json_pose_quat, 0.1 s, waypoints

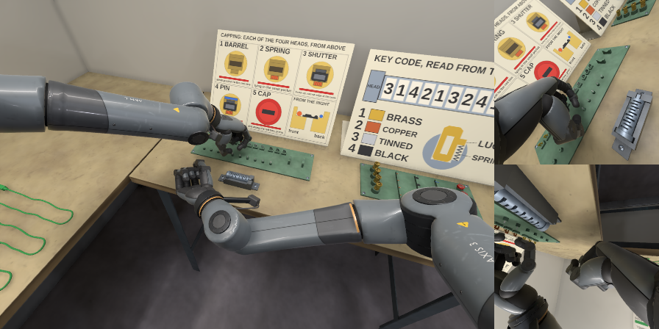R 529 191 918, 81 37 45, 16 61 -78, 0, tips 38 63 102, 25 42 64, 6 40 65, -13 37 59. L 629 97 857, 0 0 -100, -74 67 0, 5, tips 17 -31 108, 25 -61 109, 6 -44 75, -13 -40 67. Base. Head 6 46. Camera 131 8 1322, 69 7 -72, 10 -99 0
{"right": {"position": [0.529, 0.191, 0.918], "rotation": [0.811, -0.354, 0.384, -0.265], "gripper": 0.000, "thumb": [0.038, 0.063, 0.102], "index": [0.025, 0.042, 0.064], "middle": [0.006, 0.040, 0.065], "ring": [-0.013, 0.037, 0.059]}, "left": {"position": [0.629, 0.097, 0.857], "rotation": [0.000, -0.403, 0.915, -0.001], "gripper": 0.005, "thumb": [0.017, -0.031, 0.108], "index": [0.025, -0.061, 0.109], "middle": [0.006, -0.044, 0.075], "ring": [-0.013, -0.040, 0.067]}, "base": [0.000, 0.000, 0.000], "head": [0.100, 0.804]}

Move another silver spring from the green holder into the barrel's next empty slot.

{"right": {"rotation": [0.808, -0.360, 0.387, -0.262], "gripper": 0.001, "thumb": [0.037, 0.064, 0.102], "ring": [-0.013, 0.037, 0.060]}, "left": {"position": [0.643, 0.103, 0.843], "rotation": [-0.001, -0.401, 0.916, -0.003], "ring": [-0.013, -0.040, 0.066]}, "head": [0.104, 0.808]}
